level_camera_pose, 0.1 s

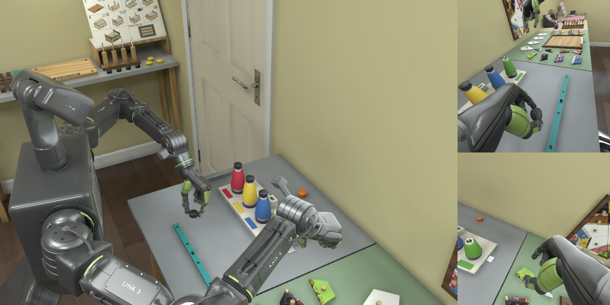R 185 784 793, -12 95 28, 91 0 41, 23, tips 15 20 124, 15 73 125, 7 43 74, -10 40 66, -22 39 59. L -135 895 1040, -18 89 -43, -93 -2 36, 13, tips 15 -27 124, 15 -67 125, 7 -44 69, -10 -41 61, -21 -40 55. Base. Camera 978, -2 55 84, 100 3 0
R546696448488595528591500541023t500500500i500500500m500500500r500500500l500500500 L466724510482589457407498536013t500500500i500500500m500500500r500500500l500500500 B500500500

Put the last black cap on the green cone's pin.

R546696448488595528591499541024t501500500l501501501 L479720508490589455402499520000t500496499i501505499r500499499
